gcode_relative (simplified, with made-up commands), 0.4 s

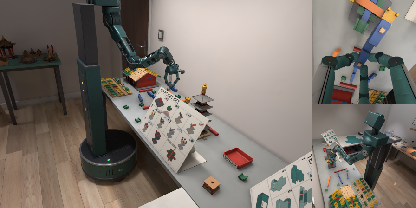R 334 -425 197, 2 0 -100, -97 23 -2, 22, tips 0 -22 152, 16 9 151, -16 9 151. Base. Camera -503 -1500 729, 50 74 -45, 84 -53 5

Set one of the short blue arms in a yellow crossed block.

G91 G1 X54.4 Y-69.8 Z32.7 A-0.1 B-0.6 C0.4 S7.5
